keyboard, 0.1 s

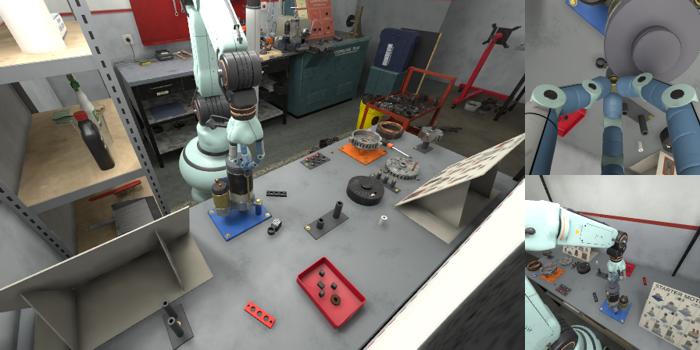R -48 402 521, 0 100 0, 71 0 70, 5, tips 0 -10 146, 10 6 144, -8 5 146. Base. Camera 658, -1 65 76, 100 1 0

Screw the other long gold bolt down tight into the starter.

> d1 e12 x5
